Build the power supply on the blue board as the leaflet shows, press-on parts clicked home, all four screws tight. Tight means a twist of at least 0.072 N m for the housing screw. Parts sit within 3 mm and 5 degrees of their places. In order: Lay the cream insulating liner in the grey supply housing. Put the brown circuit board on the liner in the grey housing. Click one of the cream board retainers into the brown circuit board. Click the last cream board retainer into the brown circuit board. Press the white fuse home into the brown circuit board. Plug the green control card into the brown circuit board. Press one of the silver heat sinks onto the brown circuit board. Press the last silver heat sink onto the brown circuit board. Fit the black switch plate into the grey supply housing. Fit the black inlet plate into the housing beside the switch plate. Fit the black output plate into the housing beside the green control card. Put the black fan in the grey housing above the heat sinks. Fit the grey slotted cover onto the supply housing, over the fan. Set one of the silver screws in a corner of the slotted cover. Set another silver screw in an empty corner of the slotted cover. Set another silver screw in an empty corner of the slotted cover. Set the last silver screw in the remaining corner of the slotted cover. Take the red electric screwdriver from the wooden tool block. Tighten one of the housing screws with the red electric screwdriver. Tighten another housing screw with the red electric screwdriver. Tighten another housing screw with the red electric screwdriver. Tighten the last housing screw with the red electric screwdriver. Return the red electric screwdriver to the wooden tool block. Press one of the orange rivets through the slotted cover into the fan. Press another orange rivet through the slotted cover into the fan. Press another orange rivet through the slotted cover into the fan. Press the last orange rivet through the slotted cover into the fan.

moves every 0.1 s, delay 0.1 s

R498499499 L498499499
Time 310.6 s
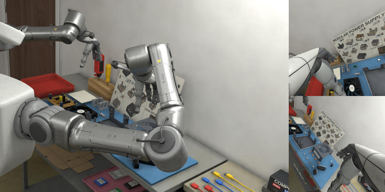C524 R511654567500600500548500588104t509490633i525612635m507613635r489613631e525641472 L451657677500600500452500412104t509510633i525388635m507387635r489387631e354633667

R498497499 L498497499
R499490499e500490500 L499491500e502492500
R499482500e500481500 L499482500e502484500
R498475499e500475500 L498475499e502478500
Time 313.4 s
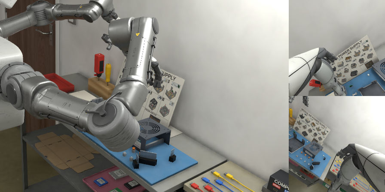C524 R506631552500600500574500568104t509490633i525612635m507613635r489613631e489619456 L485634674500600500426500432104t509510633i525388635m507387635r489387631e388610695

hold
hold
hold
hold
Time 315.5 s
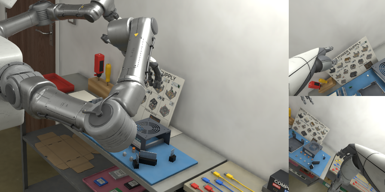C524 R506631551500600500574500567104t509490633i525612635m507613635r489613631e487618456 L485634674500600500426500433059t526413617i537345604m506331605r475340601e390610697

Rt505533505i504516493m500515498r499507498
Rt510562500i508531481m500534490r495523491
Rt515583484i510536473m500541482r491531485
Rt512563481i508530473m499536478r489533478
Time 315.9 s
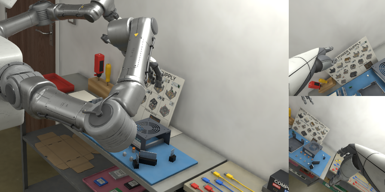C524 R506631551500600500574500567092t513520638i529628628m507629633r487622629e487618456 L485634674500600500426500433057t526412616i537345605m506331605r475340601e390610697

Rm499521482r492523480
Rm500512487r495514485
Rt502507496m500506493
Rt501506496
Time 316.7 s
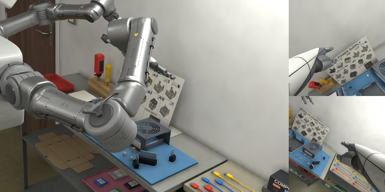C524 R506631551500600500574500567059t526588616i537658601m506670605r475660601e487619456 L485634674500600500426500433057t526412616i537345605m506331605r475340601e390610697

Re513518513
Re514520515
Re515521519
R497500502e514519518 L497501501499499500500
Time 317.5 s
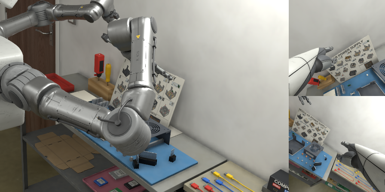C524 R504633558495600501577503564059t526589616i537658600m506670605r475660601e497623466 L483637677501600494431496428057t526412616i537345605m506331605r475340601e386613699

R480513545504510509500e529502548 L479519523488487497500e476520509
R481515547504510509500 L480520522487487497500
R480516547504509509500e530523568 L480520522487487497500
R478514548504509509500e524525569 L478519523487487497500
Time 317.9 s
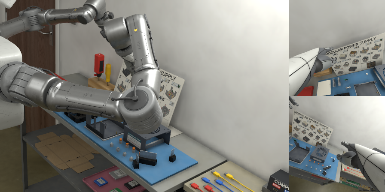C524 R496639578483598507585511552059t526589616i537658600m506670605r475660601e507619484 L475645687508597476445485418057t526412616i537345605m506331605r475340601e375621705

R477514548503510509500e518523567 L476520523487486497500
R477515547503510508500 L475521524488486497500
R478515547503509508500e506508553 L476520523488487497500
R478515547503509509500e503493544 L477520522487487497500
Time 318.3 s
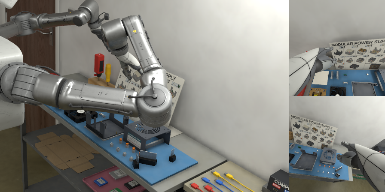C524 R488646598472595514589520540059t526589616i537658600m506670605r475660601e516628511 L467654696518590461461471413057t526412616i537345605m506331605r475340601e363629708

R479515546503510509500e501488541 L478520522487486497500
R479515546504510509500e499500542 L477520522488486497500
R480515546504510509500 L477521522488487497500
R480515547504510509500 L478520522488487496500
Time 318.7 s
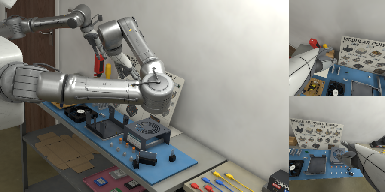C524 R479652619463590522591531529059t526589616i537658600m506670605r475660601e518626530 L458662706530581450477455414057t526412616i537345605m506331605r475340601e350635709

R480515547504510509500 L478521522487486496500
R480515546504510509500 L478521521487486497500
R480515545504510509500 L477521521487487497500
R480515545504510508500 L478521520488487497500
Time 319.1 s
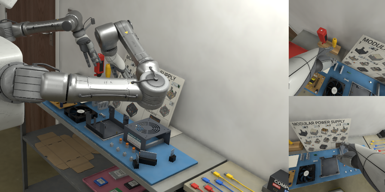C524 R471659640455583532589541517059t526589616i537658600m506670605r475660601e515632550 L450671715544569443491440420057t526412616i537345605m506331605r475340601e338641709

R480516545503510508500 L478520520488486497500
R480516546503510509500e480521537 L478520520488486497500
R480516546504510509500e478522535 L478521521488487497500
R481516545504511509500 L479521520488487497500
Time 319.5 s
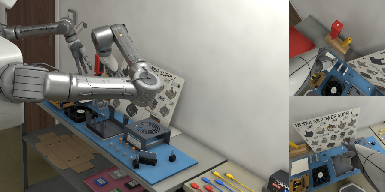C524 R463665661450576542585552507059t526589616i537658600m506670605r475660601e508639567 L442680725558556441503427432057t526412616i537345605m506331605r475340601e328646707

R481515545504511509500 L481522517489488497500
R481515545504510509500 L485522513491490498500
R481515545504510509500 L490523507495494499500
R481516545504511509500 L496524502498497499500
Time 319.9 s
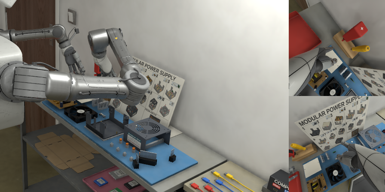C524 R455672681448568552578562498059t526589616i537658600m506670605r475660601e498645581 L435689733570545444510416446057t526412616i537345604m506331605r475340601e322650705

R481516546504511509500e467515529 L499518499
R481515546504511509500e465514528 L501507498
R481515545504511509500 L500500498
R481515545504511509500
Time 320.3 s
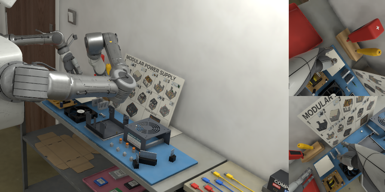C524 R447678702448558562569572490059t526589616i537658600m506670605r475660601e485650594 L434696734571543445511415448057t526412616i537345604m506331605r475340601e322654704

R481515545504511509500
R481515545504510509500
R483517540504509508500e459491525
R487518532503508506500e463487521
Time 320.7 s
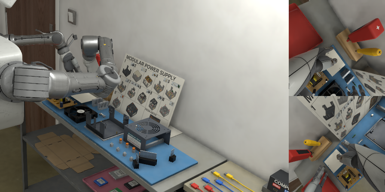C524 R439685722450549572557581485059t526589616i537658600m506670605r475660601e469651607 L434696734571543445511415448057t526412616i537345604m506331605r475340601e322654704

R494520519503506504500e475491513
R500523506502504502500e486499506
R504518499
hold
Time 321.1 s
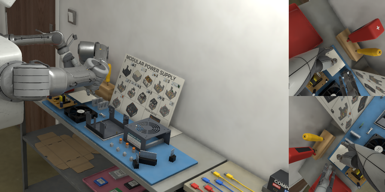C524 R435694733453543577550585483059t526589616i537658600m506670605r475660601e459648613 L434696734571543445511415448057t526412616i537345604m506331605r475340601e322654704

R501500498
hold
hold
hold
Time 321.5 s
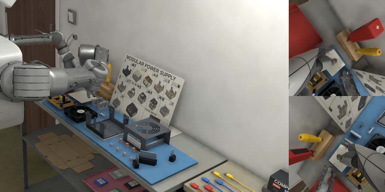C524 R436696733453543577550585483059t526589616i537658600m506670605r475660601e459648613 L434696734571543445511415448057t526412616i537345604m506331605r475340601e322654704

hold
hold
hold
R501497496 L500497497
R501497495
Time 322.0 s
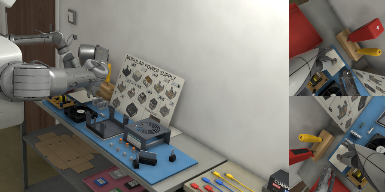C524 R436696733453543577550585483059t526589616i537658600m506670605r475660601e459648613 L434696734571543445511415448057t526412616i537345604m506331605r475340601e322654704

hold
hold
hold
R500506499 L501506500
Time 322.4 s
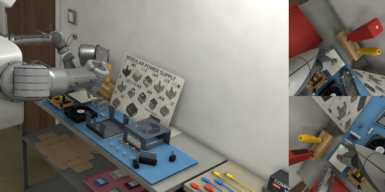C524 R436696732453543577550585483059t526589616i537658600m506670605r475660601e460648612 L434696734571543445511415448057t526412616i537345604m506331605r475340601e321653704

R501513500e489500506 L502513500
R501515500e489499505 L502516500
R501512499e491499504 L501514499
R500512498 L500512498
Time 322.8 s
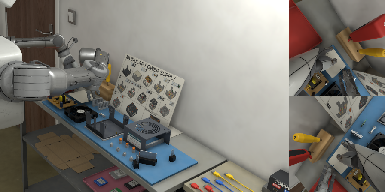C524 R436701733453543577550585483059t526589616i537658600m506670605r475660601e458649613 L435701735571543444511415448057t526412616i537345604m506331605r475340601e323656703

R500511497 L500511497
R500506497 L500506498
hold
hold
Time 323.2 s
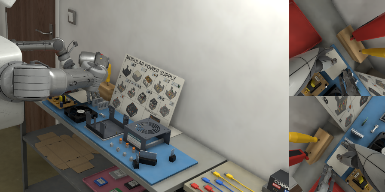C524 R437705733453543577550585483059t526589616i537658600m506670605r475660601e457650613 L435705734571543445511415448057t526412616i537345604m506331605r475340601e323658703

hold
hold
hold
R499498497
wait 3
R498499499 L501499497
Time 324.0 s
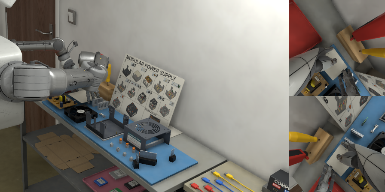C524 R436705733453543577550585483059t526589616i537658600m506670605r475660601e457650613 L435705734571543445511415448057t526412616i537345604m506331605r475340601e323658703

R497499500 L503499496
R496498501 L504499495
R497498501e487493506 L504498494
Re490494505 L502498495500501500500m500500501
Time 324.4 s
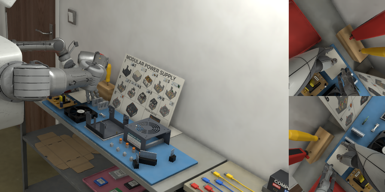C524 R435705734453543577550585483059t526589616i537658600m506670605r475661600e455650614 L436706733571543445511415448058t526412616i537345604m506330604r475339599e324658703

Lr500502503
R499496498r500498502 L501497497
R499493498 L502494497m501502503r500503504
R498491498m500498502r500497503 L501491498
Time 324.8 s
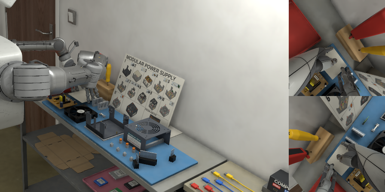C524 R435705735454544577551584482060t526589616i537658600m506671604r475661599e454648615 L436705733571544444511416448058t526412616i537345604m506329604r475339599e324658703

R498489498 L501490498m501502503r501503504
R498487498r500497504e499491503 L501488497r501503504
R499487498m500498503 L501488497m500502503r500504504e502495502
R499491498 L501491497m500503503r500504505e503495502
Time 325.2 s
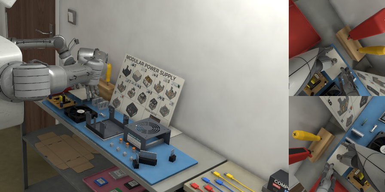C524 R435701734454544577551584482059t526589616i537658600m506670604r475661599e455645615 L436701733571544444511416447058t526412616i537345604m506330605r476339600e324657703

R498495498501500501500m500497503r500497505
R498498498m500497504
hold
Rr500496505
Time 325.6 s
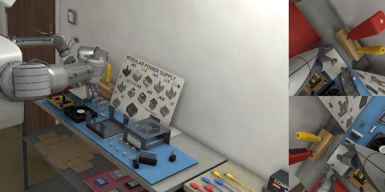C524 R435700734454544577551584482059t526589616i537658600m506670605r475661600e455643615 L436700733571544444511416447057t526412616i537345604m506331605r476340600e323655704

Lm500502503
R498497498r500496505 L501498497r499503505
R498493498 L501493497m500502503
R498487498 L502487497
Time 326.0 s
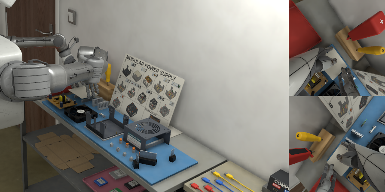C524 R435699734454544577551584482059t526589616i537658600m506669606r475660600e456643615 L436700733570544444511416447058t526412616i537345604m506331605r475340600e323655704

R498479498e501488502 L502479497
R498472498e503483501 L502473496
R499470496e505483502 L502470494r500504505
R500472493m501498502 L504473491499500499500
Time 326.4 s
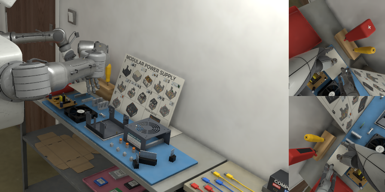C524 R435691734454544577551584482059t526589616i537658600m506669606r475660600e458637615 L436691733571544445511416447058t526412616i537345604m506331605r475340600e323651705

R505477487 L508478485
R509483481 L512483479m500501502
R513490473m500499502r499496505 L516490471
R515494468 L518495466
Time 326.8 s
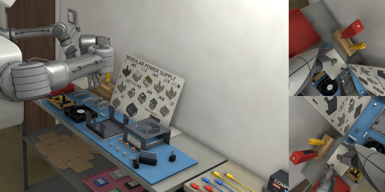C524 R438683728455544577551584482059t526589616i537658600m507669606r475660600e467631612 L439683727571544445512416447058t526412616i537345604m506330605r475340601e323648706

R516497465 L519497463r501504505
R516498465 L519498463
R516499465m500498502r500496505 L520499462
R516499465 L520499462
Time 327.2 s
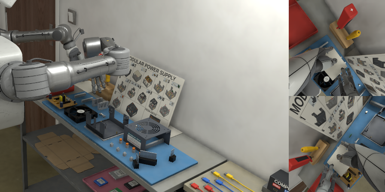C524 R445682714455544577551584482059t526589616i537658600m506670605r475660601e482627602 L446683713571545445512416447058t526412616i537345604m506330606r476340601e326650706

R517499465 L520499462
R517499465 L520499462
R516499465 L520499462
R516499465m500499502 L520499462r500504505
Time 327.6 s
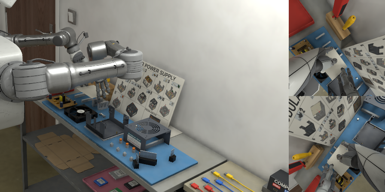C524 R452683699455544577551584482059t526589616i537658600m506669605r475660601e494625590 L453683698571545445512416447058t526412616i537345604m506330606r476340601e331653706

R517498465 L520498462m499501502
R517498465 L520499462
R516499465r501496505 L520499463r499503505e524509499
R516499465 L520499462
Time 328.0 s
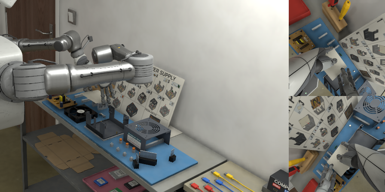C524 R459683685455544577551584482059t526589616i537658600m506670605r475660601e504624577 L460683684571545445512416447058t526412616i537345604m506330606r475340601e340657705

R517498466e517497468 L519498462
R517498466e516497467 L519498462r500503504
R516498465 L520499462m501501501
R516498465 L520499462
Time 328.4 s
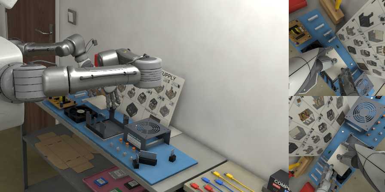C524 R466683670455544577551584482059t526589616i537658600m506670605r476660601e511622563 L467683669570545445512416447058t526412616i537345604m505331606r475341601e350660704

R516500465 L520500461
R516500467r499496505 L519500464
R512504474 L515504471r501503503
R506507484 L509507481m501501501
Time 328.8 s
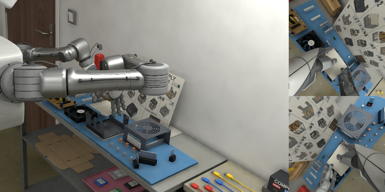C524 R473683656454544577551584482059t526589616i537658600m506670605r475660601e515621548 L474683655570545445512416447058t526412616i537345604m506331606r475340601e362664700

R501506493 L504506490r500502502
Rm499498502 Lr500501500
hold
Rm499497502 Lm500500499r500500499
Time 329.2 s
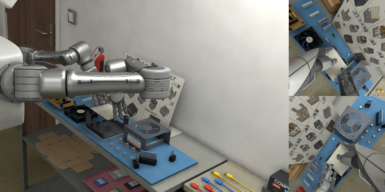C524 R475685653454545577551584482059t526589616i537658600m506670605r475660600e516622543 L476685652570545445512416447057t526412616i537345604m507331606r475341601e366666698

Lm500499499
Rm500498502 Lr500499498
Rm500499502 Lr500499497
R497500501r501496505 L500500498r499499497
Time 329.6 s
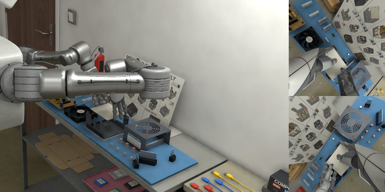C524 R475685653454544577551584482059t526589616i537658600m506669605r475660601e516622543 L476685652570544445512416447058t526412616i537344604m507330605r475340600e366666698

R497504502501499501500m500499503 L499505499499499499500r499499496
R497509502 L499510500499498499500r499498496e497516492
R497515502501499501500 L499516500m499501502r499498496e496527487
R498520500r500497504 L499521499r499498496e496533483
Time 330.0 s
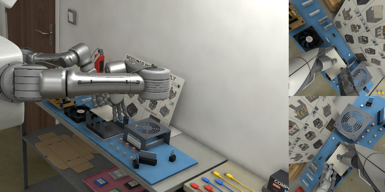C524 R474688654453544576551584482059t526589616i537658600m506669606r475659602e516623543 L475688653571544446512416448059t526412616i537344604m506329603r475338597e365669697

R498523499m500499501 L500523498e497534480
R498521500r500498503 L500522498m500503504r500498496e497533479
R498519500501500500500 L500520498r500498496e497530480
R498516500m500501498r500499502 L500517498r500498496e497522485
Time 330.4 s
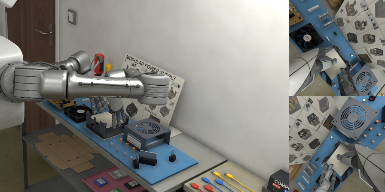C524 R474697653453544576551584483058t526589616i537658600m506668608r475659603e516629544 L475697653571544445512416448059t526412616i537344604m506329603r475337596e363682690

R498510500 L500510498m500504505r500498496
Rm501502496 Lr500498495
Rm501502497r501500500 Lm500504506
Rm501502496r500501499 Lm500504506
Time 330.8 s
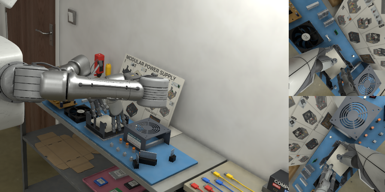C524 R474701653453545576551584482058t526589616i537658600m506668608r475658603e516632545 L475701653572544446512416448059t526412616i537344603m506329603r475337596e362687687

Rm500502495 Lm500505506
R499500500m500502495r500501499 L501502498m500505507r500500499
R500502498m500503494 L502504497m500505506r500502503
R501504498m500503494 L501505497r500503504
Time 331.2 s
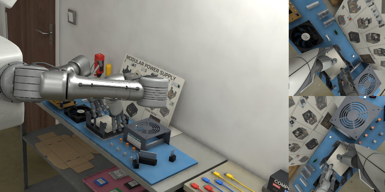C524 R475701653453544576551584482059t526589616i537658600m506669606r475660601e516632545 L476701652572544446512416448058t526412616i537344603m506330605r475338597e362687686

R500504499m500503493 L500504497
R499503500m500503493 L500503498
R498502500m500503493r500498502 L500503499m499501501
R498501499m500503493r500497503 L499502499r500499498
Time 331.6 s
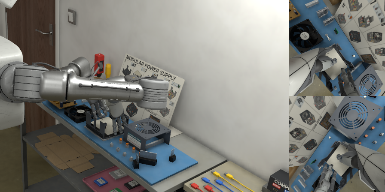C524 R475703653453544576551584482060t526589616i537658600m506671603r475661599e516633544 L476703652572544446512416448057t526412616i537344603m507333609r475341603e362688686

R499500499m500501497r500497503 Lm499500500r500498497
Rm500499502r499499500 L499500500m499499499r499498496
R499499500m500498503 L499500500m499498498r499498496
Rr500501497 L498500500m499497497r499498496
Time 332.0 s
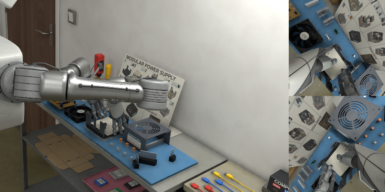C524 R476704652453544576551584482059t526589616i537658600m506670604r475659602e516633543 L476704652572544446512416448056t526412616i537344603m506334609r475341602e362688686

R499499500r500502496 L498500500m499496496r499498495
R499498499r501503495 Lm498496495r499497494
R499498499r501503494 Lm498496494r499497495
Rr501504493 Lm498495493r500498497
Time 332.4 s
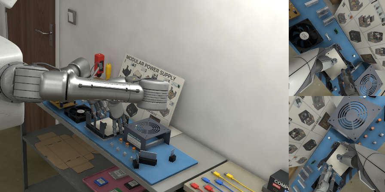C524 R476704652453544576551584483059t526589616i537658600m506670605r475660600e516633543 L476704652572543445512415448057t526412616i537344603m507333609r475341601e361688685

Rr500504493 L498500501m498495492r500499499
R498499501r500504493 L497500501m498493490
Rr500499500 L497500502m497493489
Rr500498502 L497500501m497492488
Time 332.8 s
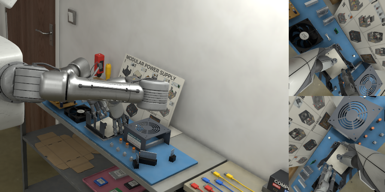C524 R476704652453544576551585483060t526589616i537658600m506671604r475662598e516633543 L476704652572543445511415448057t526412616i537344603m507333610r475340601e361689685

R499499499m499499502r500498502 L498500501
R500499499m500499501 L497500502m497492487
R500499499 L496500503m497492486
Rm500501499r500501498 Lm498491485
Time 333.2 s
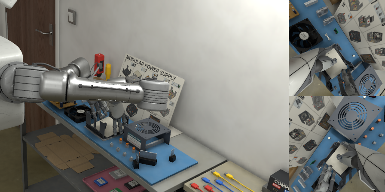C524 R476704651453544576551584483058t526589616i537658600m506668607r475659603e516633543 L476703652572542445511415449057t526412616i537344603m506333609r475340600e361689685

Rm500503496r500502497 Lm498491484
R498499500r500502496 Lm498490483
Rm500501498r500503495 Lm498490482
Rm500499501 Lm498490481
